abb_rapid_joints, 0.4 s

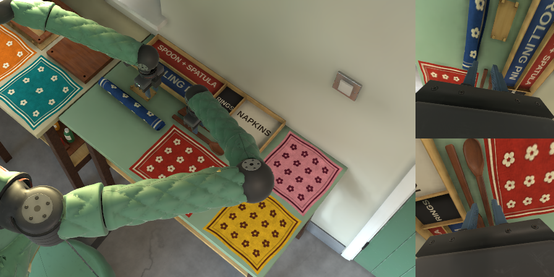R joints 93 58 -121 106 83 -62 -25, 710 -378 72, 0 0 -100, -97 26 0, 31. L joints 90 9 -109 89 90 -71 -25, 743 -169 138, 0 0 -100, 97 -26 0, 30. Torso joints 735. Base. Camera -160 -813 1809, 43 19 -88, 42 -91 0
T_ROB_R: MoveAbsJ [93.5,57.8,-121.3,106.1,82.6,-62.2,-25.1], vmax, fine, tool0;
T_ROB_R: g_MoveTo 30.6;
T_ROB_L: MoveAbsJ [90.0,9.1,-108.6,88.9,89.5,-71.4,-25.2], vmax, fine, tool0;
T_ROB_L: g_MoveTo 29.9;
Set_torso [735.1];
Set_base [0.0,0.0,0.0];

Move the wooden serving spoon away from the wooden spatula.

T_ROB_R: MoveAbsJ [91.5,57.0,-121.8,104.6,81.6,-60.2,-25.1], vmax, fine, tool0;
T_ROB_L: MoveAbsJ [90.1,9.2,-108.5,89.0,89.6,-71.4,-25.2], vmax, fine, tool0;
T_ROB_L: g_MoveTo 30.4;
Set_torso [734.3];
